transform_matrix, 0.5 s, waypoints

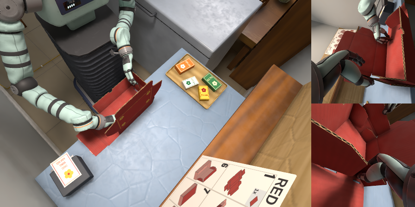R 491 -166 16, 26 5 -96, 23 97 11, 0, tips 11 33 104, 18 43 106, 4 42 105. L 392 20 122, 63 10 -77, -65 61 -45, 52, tips 11 -7 105, 17 -71 105, 3 -72 105. Base. Camera 727 -235 903, -22 30 -93, 65 75 9
right matrix: -0.937 0.232 0.261 0.491 0.253 0.966 0.050 -0.166 -0.240 0.113 -0.964 0.016; gripper: 0.000; thumb: 0.011 0.033 0.104; index: 0.018 0.043 0.106; middle: 0.004 0.042 0.105
left matrix: -0.424 -0.648 0.633 0.392 -0.783 0.613 0.104 0.020 -0.455 -0.451 -0.768 0.122; gripper: 0.052; thumb: 0.011 -0.007 0.105; index: 0.017 -0.071 0.105; middle: 0.003 -0.072 0.105
base: 0.000 0.000 0.000

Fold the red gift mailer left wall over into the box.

right matrix: -0.939 0.227 0.257 0.491 0.246 0.969 0.041 -0.168 -0.239 0.102 -0.966 0.003; thumb: 0.017 0.065 0.087; index: 0.015 0.021 0.094; middle: 0.004 0.032 0.099
left matrix: -0.426 -0.647 0.633 0.385 -0.783 0.614 0.101 0.111 -0.454 -0.452 -0.768 0.136; gripper: 0.048; thumb: 0.014 -0.010 0.104; index: 0.017 -0.072 0.105
